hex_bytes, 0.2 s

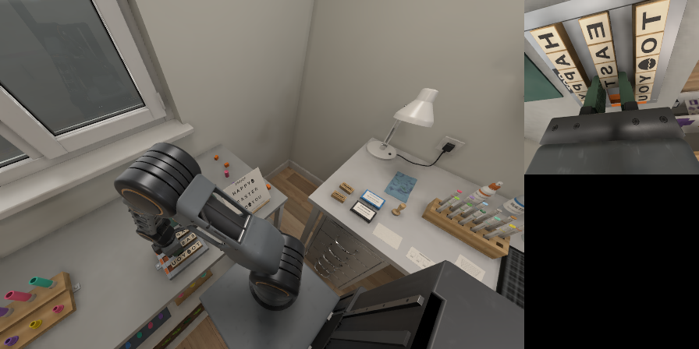R -333 709 243, -1 100 0, 69 0 -73, 23. Base. Camera 742, 0 75 66, 100 0 0

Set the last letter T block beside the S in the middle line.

800800800800800800981800800800
